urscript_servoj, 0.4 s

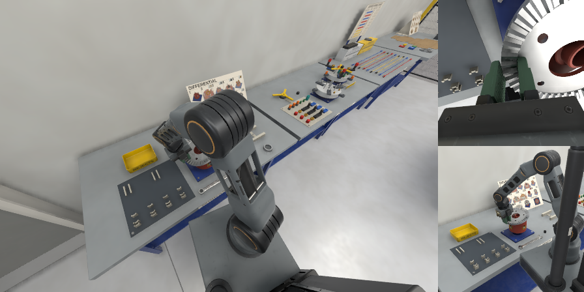R joints -25 21 114 -16 50 24, 442 131 992, 4 -21 -98, 20 -96 22, 21. Torso joints 541. Base. Camera 10 137 1564, 58 -25 -77, -39 -92 0
servoj([-0.4293, 0.3625, 1.9834, -0.2815, 0.8648, 0.4158])
rq_move(197)
set_torso([0.541])
set_base([0.000, 0.000, 0.0000])

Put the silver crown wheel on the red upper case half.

servoj([-0.3971, 0.3397, 1.9991, -0.2420, 0.8468, 0.3554])
rq_move(255)
set_base([0.000, 0.000, 0.0001])
